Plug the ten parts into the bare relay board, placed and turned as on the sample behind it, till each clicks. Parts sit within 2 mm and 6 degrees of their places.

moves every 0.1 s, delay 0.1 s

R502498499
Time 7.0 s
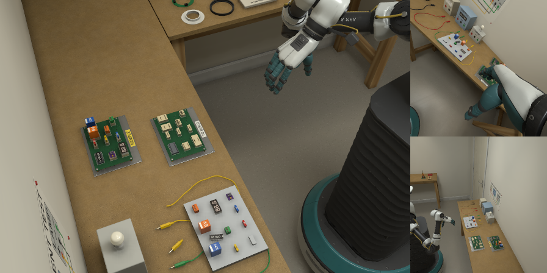C552 R552721467501600500416500446096t515488623i521606624m504606625r487607622l472604602e567727537

hold
Ri501500500r500489501l500498501
Ri502500500m501500500r500458494l502476507
Rm502500500r502437467l506446496
Rm502500500r503451448l507440468
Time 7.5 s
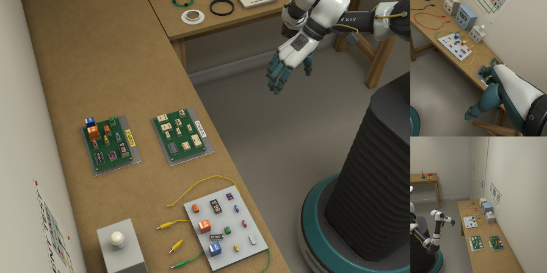C552 R552721467501600500416500446096t515488623i523605624m505606625r487575619l473587608e567726537

Ri501500500l505464455
Rl501490466
Rl500501485
Rr500501495
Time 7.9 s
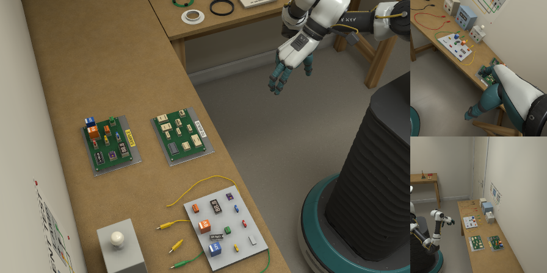C552 R552721467501600500416500446096t515488623i524605624m506606625r490539571l479538564e567726537

Rl500501497 B502504500
B507513500
B515526501
B522538501
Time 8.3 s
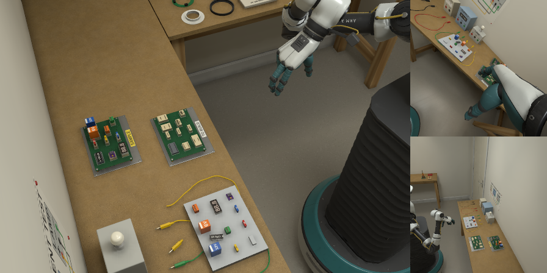C552 R553721465501600499416500446096t515488623i524605624m506606625r490540566l478539560e567727534

B527548501
B530553501
B531556502
B529553502
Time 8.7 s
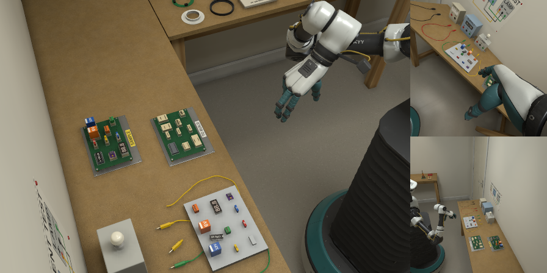C552 R554721440500600500416500445096t515488623i524605624m506606625r490540566l478539560e567727512

B526547501
B521537501
B515525501
B507512500
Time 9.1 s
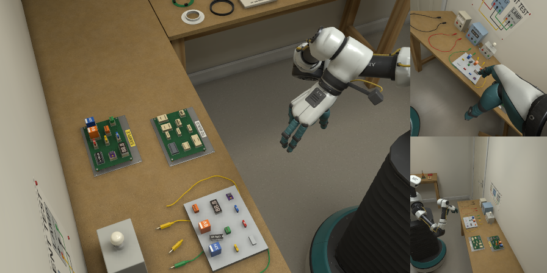C552 R555721418501600500416500445096t515488623i524605624m506606625r490540566l478539560e569726491

hold
hold
hold
hold
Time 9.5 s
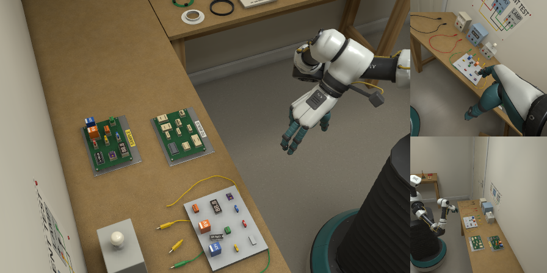C552 R555721419501600499416500445096t515488623i524605624m506606625r490540566l478539560e570726488

hold
hold
R501498499
hold
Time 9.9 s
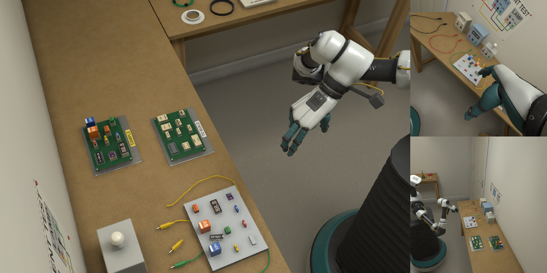C552 R555721417501600500416500445096t515488623i524605624m506606625r490540566l478539560e569727487

hold
hold
R502495490495501499500t500509501i500488501m500491500
R504492481488502498500t500512501i500485501m500488500
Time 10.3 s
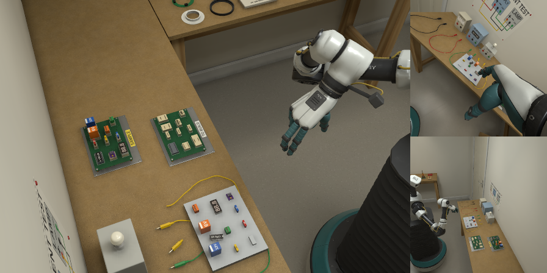C552 R555721417501600499416500445096t515488623i524605625m506606625r490540566l478539560e569727487

R505488472482502496500t500514501i500487500m500488500
R507485467478502494500t500512500i500489500m500488500
R509480462474503491500t500512500i500488500m500488500
R511476461472503489500t500512500i500488500m500488500
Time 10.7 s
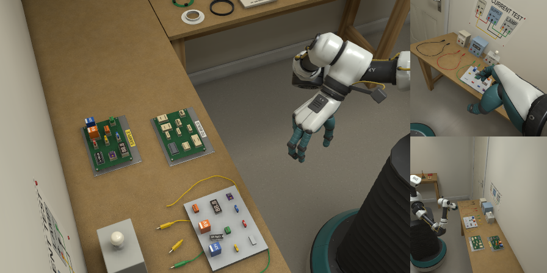C552 R557716405507596473414492449067t515506624i524585625m506589625r490540566l478539560e569729484

R512472462471502487500t500511500i500488500m500488500
R513470465471501486500t500510500i500495500m500488500
R514468469472501485500t500509500i500495500m500495500
R514466473472501484500t500502500i500496500m500495500
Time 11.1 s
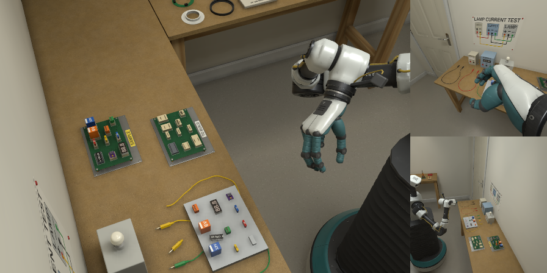C552 R562704388522574437411489456039t515519624i524573626m506574625r490540566l478539560e568732480

R514463476473500482500t500503500i500497500
R514462480474499481500t500504499i500498499m500497499
R513462484475498481500t501514497i499493498m500493498r500500497l501500498
R512462487475497481500t500503500i500498500m500498500r500500499l501500500
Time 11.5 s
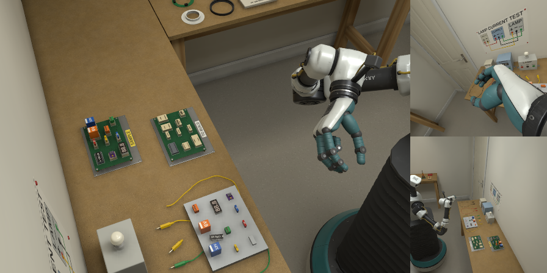C552 R568688379537539416409497458030t515524624i524569625m506570625r490540566l478539559e568735475

R510461491476496480500t500497501i500502501m500501501r500500501
R509460494476495479500l500500501
R508461498477494479500
R508462501477493478500
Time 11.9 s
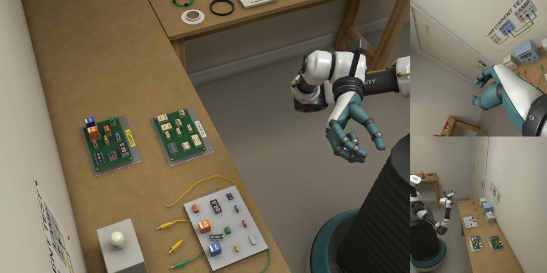C552 R572671375548496412412508452029t515525624i523569625m506569625r490540566l479539559e569738471

R506462504478493478500
R504463507478492478500
R502464510479491478500
R500466512479490478500
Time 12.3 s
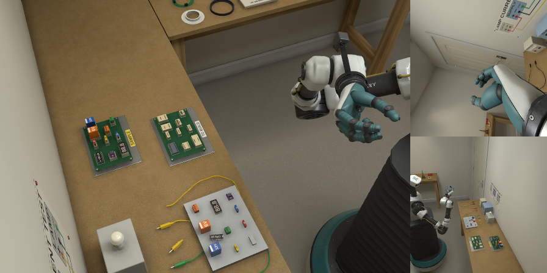C552 R573654378549455425422517439030t515524624i523569625m506569625r490540566l479539559e569741467

R498468514480489479500
R497470516480488479500
R495472519480487479500
R493474520480487479500
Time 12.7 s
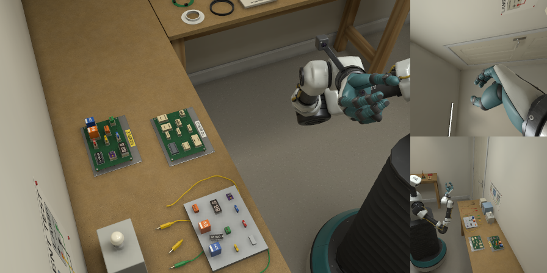C552 R571640386540423450439519423030t515524624i523569625m506569625r490540566l479539559e570743463

R491477521480487479500
R489479521479487480500
R487482521479486480500
R486485522480485481500
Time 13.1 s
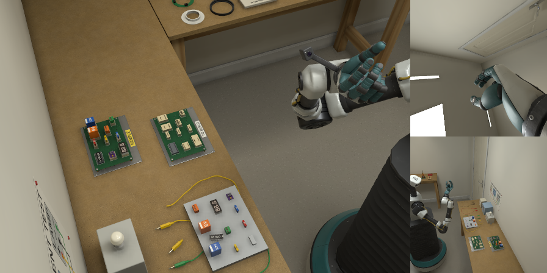C552 R565631396520404482460509409030t515524624i523569625m506569625r490540566l479539559e570744460

R486487523480484482500
R486490524479483484500e502503497
R488492523478482485500e506510482
R487494522479482486500e508513474
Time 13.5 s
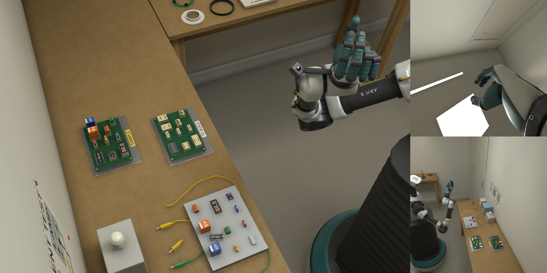C552 R557627407496401513482488402030t515524624i523569625m506569625r490540566l479539559e571745459

R488496521480483486500e510514466
R488498521481484487500e509511471
R490499519482486489500e504504489
R492500517483487492500e498499505
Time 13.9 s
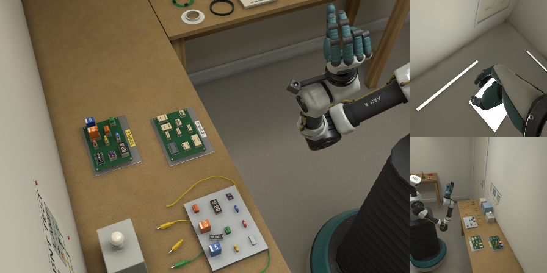C552 R550626417472411536501463407030t515524624i523569625m506569625r490540566l479539559e575750447

R492501516484488493500e498499506
R491503516483487494500
R490505518479484493500
R490507519478483494500
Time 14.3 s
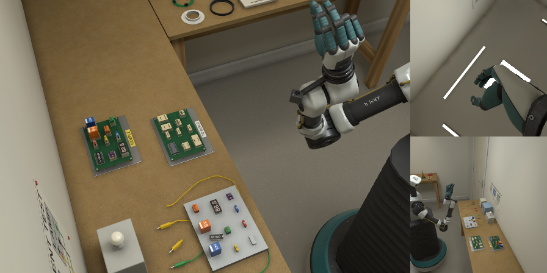C552 R545629425455425549512441420030t515524624i523569625m506569625r490540566l479539559e575750448

R490508517479485495500
R492508515482488496500
R495506511486490497500
R498503506491494499500
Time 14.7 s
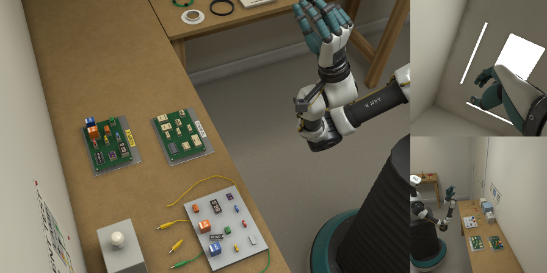C552 R539633432439444557521420444030t515524624i523569625m506569625r490540566l479539559e576751447

R500501502
R501499500499499500500
hold
R503498500500500500500
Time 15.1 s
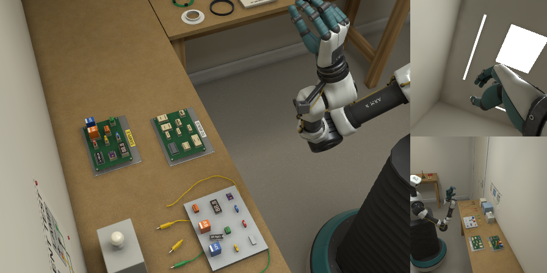C552 R538635434437448557523417449030t515524624i523569625m506569625r490540566l479539559e576752446

hold
R502498499
R499499501498499498500
R494500506495496495500
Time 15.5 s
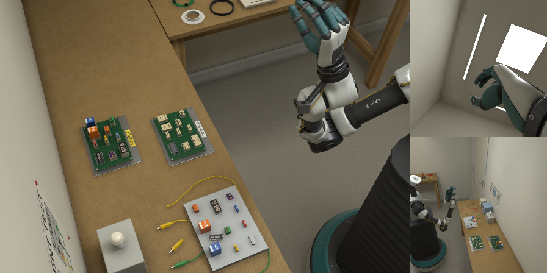C552 R538635434437448557523417450030t515524624i523569625m506569625r490540566l479539559e576752446

R485506510491492491500
R475515512488489487500
R465526510486487483500
R458534507485486479500
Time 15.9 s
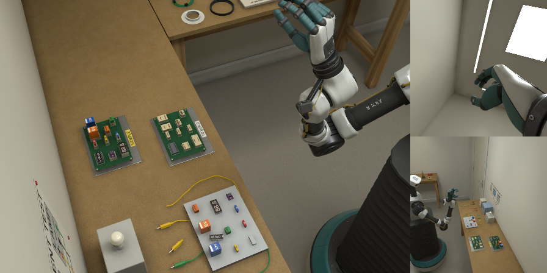C552 R530640438423466554515408464030t515524624i523569625m506569625r490540566l479539559e576752443

R454540502485486476500
R455545496486486475500
R458549490488487474500
R461552485490487474500
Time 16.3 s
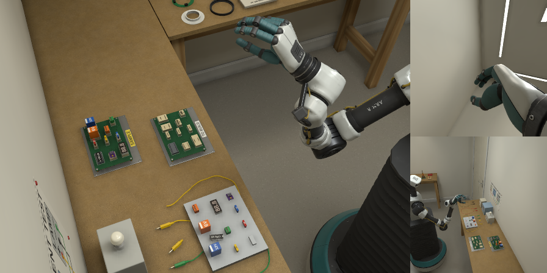C552 R510659438409504540489402484030t515524624i523569625m506569625r490540566l479539559e578753442

R466554480491487474500
R470556477492487474500
R476556475494487474500
R480558473495487473500
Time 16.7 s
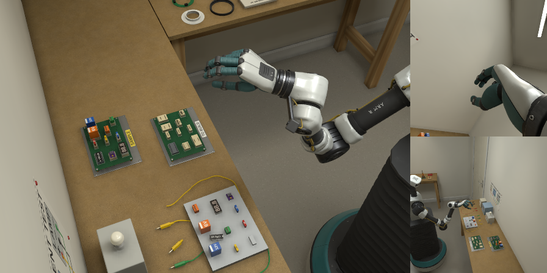C552 R496684429411542521456411490030t515524624i523569625m506569625r490540566l479539559e580755440

R485558472497487474500
R490558471498488474500
R495560470498488474500
R499560470499488474500
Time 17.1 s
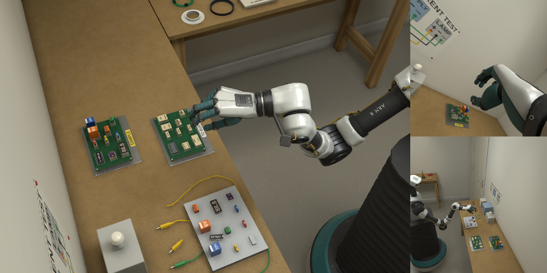C552 R490710417431572504428432483030t515524624i523569625m506569625r490540566l479539559e581756438

R503562473500488474500
R507562475501489474500
R510560479502491475500
R511555483502493477500
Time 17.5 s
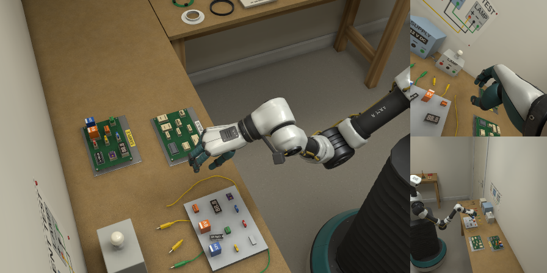C552 R492737405462592495412463470030t515524624i523569625m506569625r490540566l479539559e583758437

R511548488502494479500
R510542492503496482500
R508533497503498487500
R507526499502499490500
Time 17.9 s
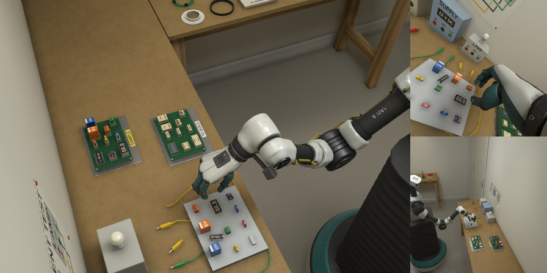C552 R497758401490599497408490463030t515524624i523569625m506569625r490540566l479539559e584758436

R506518500502499493500
R504511500502499495500
R503505500501500497500
hold
